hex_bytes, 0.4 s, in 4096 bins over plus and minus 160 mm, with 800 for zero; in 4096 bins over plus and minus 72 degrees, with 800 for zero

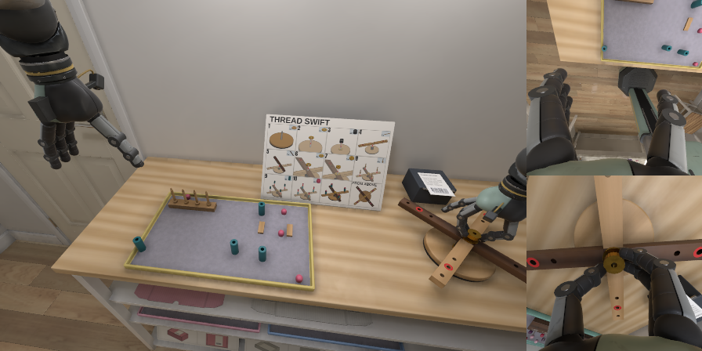R 569 517 387, -1 100 0, -62 -1 79, 21, tips 0 -19 144, 23 16 145, 0 19 146, -23 84 142. L -317 259 368, 0 100 0, 99 0 -11, 126, tips 0 76 145, 23 -74 147, 0 -74 147, -23 -74 147. Base. Camera 614, 0 64 77, 100 0 0

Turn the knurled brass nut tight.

81E7C68067F87FFD3DF4F8008008008007F37F88008008008007D5817800800800800800800000800800800800800800800800800800800800800800800
